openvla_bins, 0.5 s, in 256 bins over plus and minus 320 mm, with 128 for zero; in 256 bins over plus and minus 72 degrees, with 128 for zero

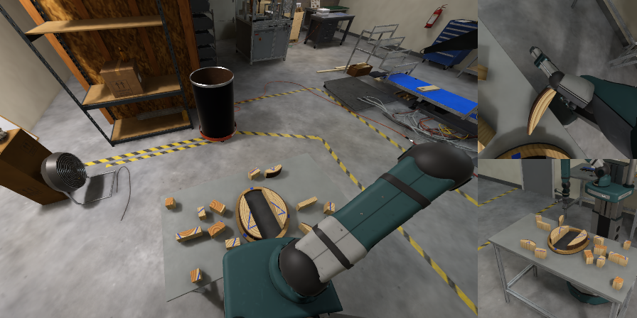R 401 365 806, -31 13 94, 41 91 1, 0, tips 111 58 55, 22 52 77, 5 52 79. Base. Camera 976, 0 -65 -76

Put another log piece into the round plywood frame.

128 124 132 128 133 135 0 128 128 128 128 128 128 128 128 128 128 128 128
